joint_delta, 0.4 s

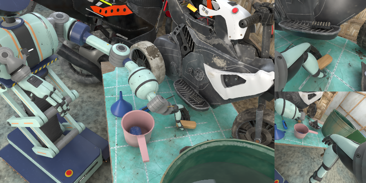R joints 105 54 -72 135 -98 90 -114, 419 -151 303, 0 0 -100, 97 26 0, 96, tips 15 -25 116, 21 118 117, 4 118 118, -12 119 114. L joints 75 16 -86 43 34 -79 146, 777 287 29, 56 1 -83, 12 -99 7, 55, tips 15 -12 124, 21 -81 126, 4 -82 125, -13 -82 121. Torso joints 196. Camera 1019 -464 931, -42 60 -68, 81 58 1

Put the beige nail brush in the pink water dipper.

Rt500500500m500500500r500500500 L500501500502499500501489t500495500i500506500m500506500r500506500
